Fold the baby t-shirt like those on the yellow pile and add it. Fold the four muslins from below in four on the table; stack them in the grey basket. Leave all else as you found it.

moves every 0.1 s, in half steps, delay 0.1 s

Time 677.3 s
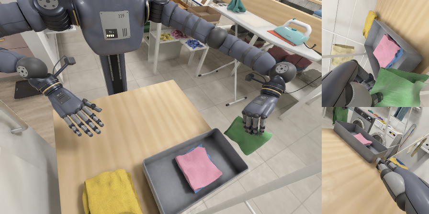C551 R442619330527596499573479435030t555604574i527644597m505653602r482645597l460623585e333570364 L594609321521587455590502544000t516464623i521450626m504451627r487453622l472451609e572572421

L466516472503498493500
L454514475503498493500
L448510474503500493500
L443508473
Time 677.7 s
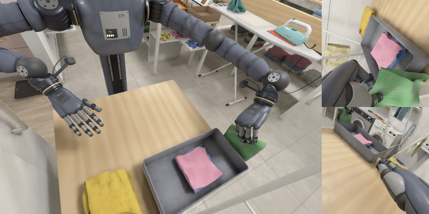C551 R443619330527596499573479435030t555604574i527644597m505653602r482645597l460623585e333570364 L587612314525587457589497545000t516464623i521450626m504451627r487453622l472451609e568573415

L443504473501500496500
L446502474503500493500
L446500474503500493500
L446500474503500495500
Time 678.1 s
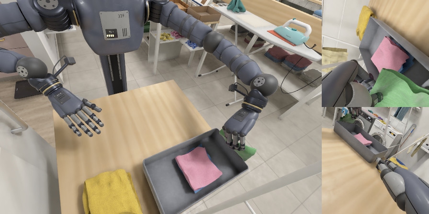C551 R442619330527596500573479435030t555604574i527644597m505653602r482645597l460623585e333570364 L575613308529586458589492545000t516463623i521450626m504451627r487453622l472451609e566574413

L446500474503500495500
L448502474503500493500
L450504476503500493500
L459504482503500495500
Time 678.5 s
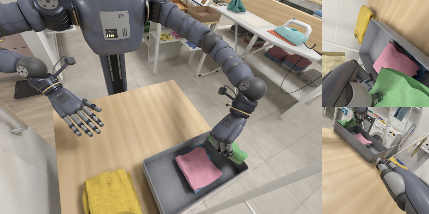C551 R442619330527596500573479435030t555604574i527644597m505653602r482645597l460623585e333570364 L564614303532586460589487544000t516463623i521449626m504451627r487453622l472451609e563573408

L471502488501500496500
L486500493
hold
hold
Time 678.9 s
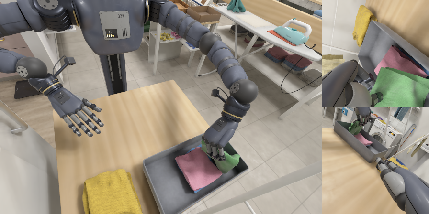C551 R442619330527596500573479435030t555604574i527644597m505653602r482645597l460623585e333570364 L559614300535585461588484544000t516463623i521449626m504451627r487452622l472451609e560572405

L500500502
hold
hold
hold
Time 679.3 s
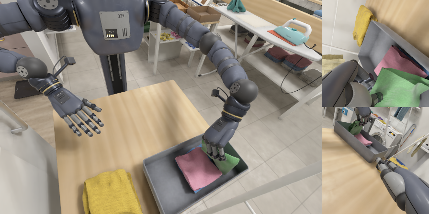C551 R442619330527596500573479435030t555604574i527644597m505653602r482645597l460623585e333570364 L559614300534585461588485544000t516463623i521449626m504451627r487452622l472451609e560572405

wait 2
L500500500
hold
L495502497502500498500
L489506494
L478510490501500496500
L471516488503500493500
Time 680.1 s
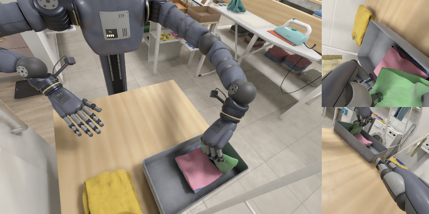C551 R442619330527596500573479435030t555604574i527644597m505653602r482645597l460623585e333570364 L557615300536585462588483544000t516463623i521449626m504451627r487452622l472451609e559572404

L469520486505502493500
L472522485505500493500
L473526487503500493500
L475528489503500493500
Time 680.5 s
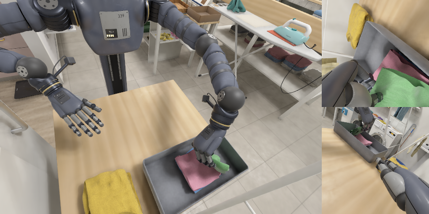C551 R442619330527596500573479435030t555604574i527644597m505653602r482645597l460623585e333570364 L551619296540584464587477544000t516463623i521449626m504451627r487452622l472451609e555573400

L477532488503500493500
L480532490504500491500
L482528493504500491500
L487520495
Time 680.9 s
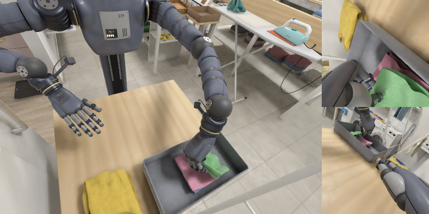C551 R442619330527596500573479435030t555604574i527644597m505653602r482645597l460623585e333570364 L547626294545583467586471543000t516463623i521449626m504451627r487452622l472451609e550574397

L495512497502500498500
hold
hold
L496500499499500496500
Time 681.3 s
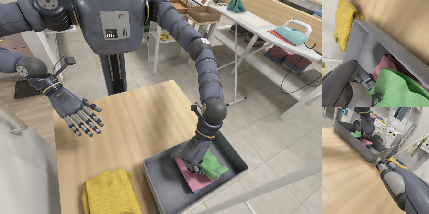C551 R442619330527596500573479435030t555604574i527644597m505653602r482645597l460623585e333570364 L546628294546583467585469542000t516463623i521449626m504451627r487452622l472451609e548575395

L491504498501500494500
L489504496501502494500
L491504496501500496500
L491504496501500494500
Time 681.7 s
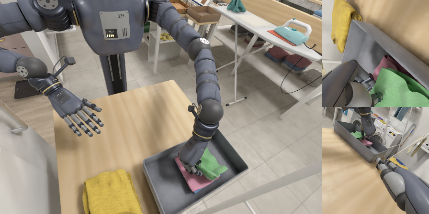C551 R442619330527596500573479435030t555604574i527644597m505653602r482645597l460623585e333570364 L544629293549581467584466542000t516463623i521449626m504451627r487452622l472451609e547575394

L491504496503500493500
L493502497
hold
hold
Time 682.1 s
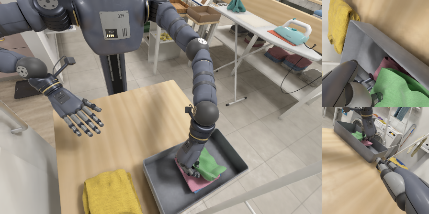C551 R442619330527596500573479435030t555604574i527644597m505653602r482645597l460623585e333570364 L543630292552580469583462542000t516463623i521449626m504451627r487452622l472451609e544575393

hold
L496500499498500502500t505463481
L493500497497500505500t503470486i498519491m501509494r500497500l499497501
L491500498497500507500t501491496i499501498m500494497r500489501l499488501
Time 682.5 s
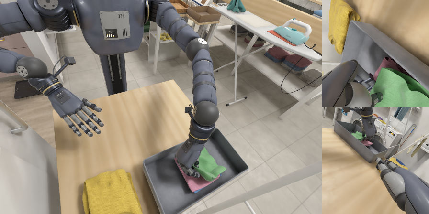C551 R442619330527596500573479435030t555604574i527644597m505653602r482645597l460623585e333570364 L542630292551580468583464542000t516463623i521449626m504450627r487452622l472450609e544575393

L493500497497500507500t500509501i500485500m500483499r500479501l500480501
L493500497497500505500t500514501i500482499m500485499r500486499l500484500
L493500495497500505500t500517502i500483499m500486499r501492498l501493499
L493498495497500507500t500508501i500493500m500494500r501495499l501495499
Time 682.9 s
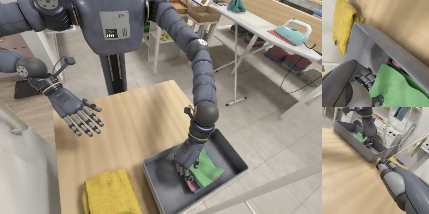C551 R442619330527596500573479435030t555604574i527644597m505653602r482645597l460623585e333570364 L540630291547581466585468543023t515472624i521434625m504434625r487434622l471432610e545576393

L493498495497500507500l501497499
L493500497497500507500t500499500
L491500498497500505500i500501500m500501500
L491500498497500505500
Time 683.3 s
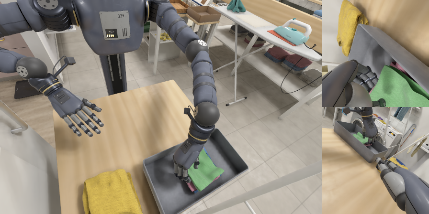C551 R442619330527596500573479435030t555604574i527644597m505653602r482645597l460623585e333570364 L539630290543583465586473543031t515476624i521430625m504430625r488430621l472429609e544576393

L493500497497500507500
L493500497497500507500
L493496495495500507500
L491482496495498507500
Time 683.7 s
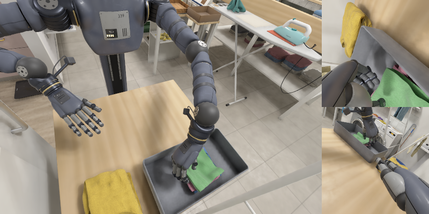C551 R442619330527596500573479435030t555604574i527644597m505653602r482645597l460623585e333570364 L537630290540584463587477544030t515476624i521431625m504431625r488430621l472429609e545577393

L489464498496496509500
L492450500498488511500
L497448505502480512500
L502452510506472511500
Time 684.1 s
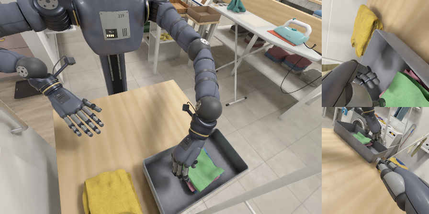C551 R442619330527596500573479435030t555604574i527644597m505653602r482645597l460623585e333570364 L535622289536586463585485550030t515476624i521431625m504431625r488430621l472429609e546575394

L509458513508468509500
L516464517510468508500
L519468521510468510500
L521472522510468510500
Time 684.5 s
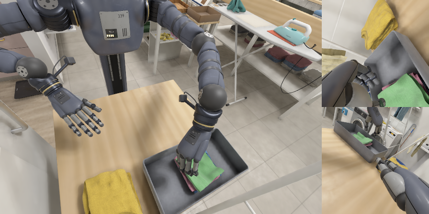C551 R442619330527596500573479435030t555604574i527644597m505653602r482645597l460623585e333570364 L537613293537590477573487567030t515476624i521431625m504431625r488430621l472429609e549570395

L521476522512468510500
L519478523510468510500
L519480525508468511500
L520482527508468511500
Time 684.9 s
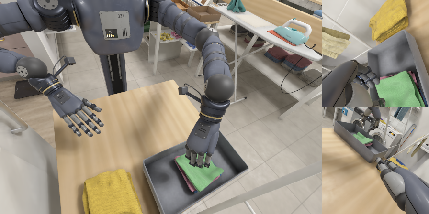C551 R442619330527596500573479435030t555604574i527644597m505653602r482645597l460623585e333570364 L541609298533594493556487582030t515476624i521431625m504431625r488430621l472429609e552565397

L518482527509468513500
L518484529509468513500
L514484530508468511500
Re500500500 L512486526508474509500e508526509
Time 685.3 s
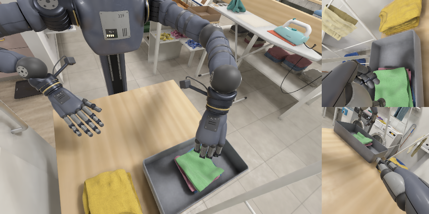C551 R442619330527596500573479435030t555604574i527644597m505653602r482645597l460623585e333570364 L544605304526596504539486591030t515476624i521431625m504431625r488430621l472429609e556562401

L508488521506480507500e493570497
L510494520506482507500e478594492
L515494525506478507500e460600484
L521496532508472509500e447592480
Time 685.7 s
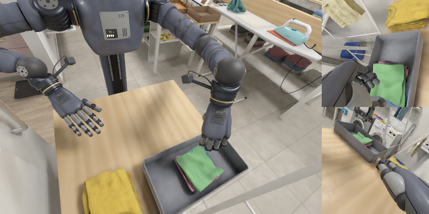C551 R442619330527596500573479435030t555604574i527644597m505653602r482645597l460623585e333570364 L547602310518598513522483596030t515476624i521431625m504431625r488430621l472429609e555574401

L519500533508472509500e450570484
L513500526507478507500e463542489
L508500517505488505500e478522494
L501500506502496502500e489508496
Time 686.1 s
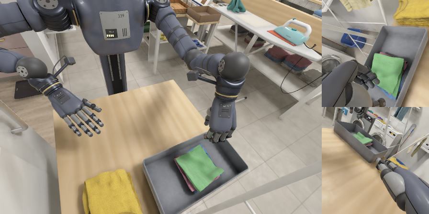C551 R442619330527596500573479435030t555604574i527644597m505653602r482645597l460623585e333569364 L550602316508598520505480598030t515476624i521431625m504431625r488430621l472429609e546589398

hold
hold
hold
Rt505497502i499498503m500499501
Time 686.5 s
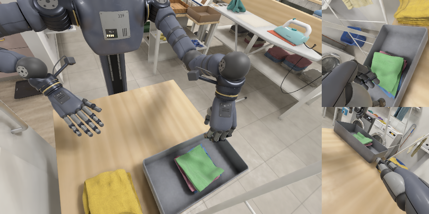C551 R442619330527596500573479435030t555604574i527644597m505653602r482645597l460623585e333569364 L550602317508598520504479598030t515476624i521431625m504431625r488430621l472429609e545590398

Rt520478513i498489511m500492507r501497503
Rt521450532i496479519m500481515r502488512l502496504
Rt496423543i496471521m499468519r503478517l506492509
Rt451411537i497479514m499466514r504475516l509486514
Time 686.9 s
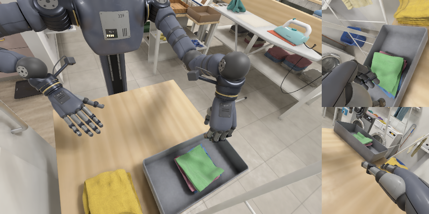C551 R442619330527596500573479435048t577571596i524628612m504639614r484637605l461621588e333569364 L550602317508598520504479598030t515476624i521431625m504431625r488430621l472429609e545590398

Rt446435519i498483508m500474507r503476512l509486512
Rt458463503i499491504m500486503r502484507
Rt482484497m500495501
Rt491493498l501498501
